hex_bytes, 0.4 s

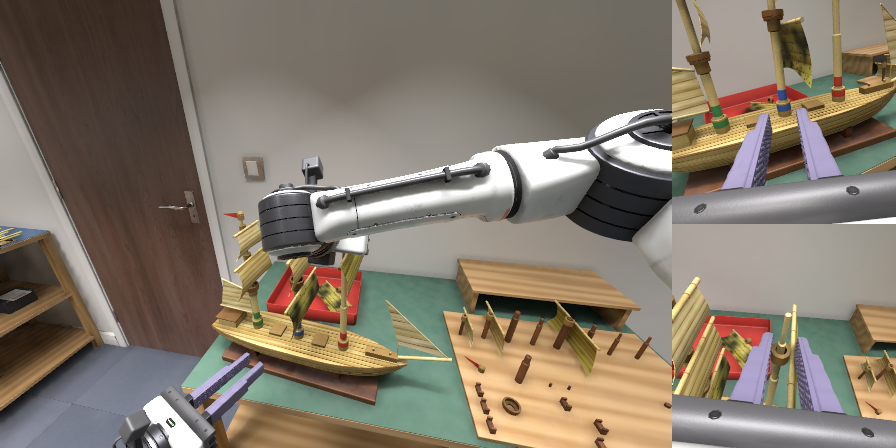R 21 236 457, 26 50 83, 96 -2 -29, 26. L -176 478 362, 54 9 84, 84 0 -54, 30. Base. Camera 624, 0 40 92, 100 0 0

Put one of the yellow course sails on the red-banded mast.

5CD7F9948800800800FFF800800800800800800C4D800800800
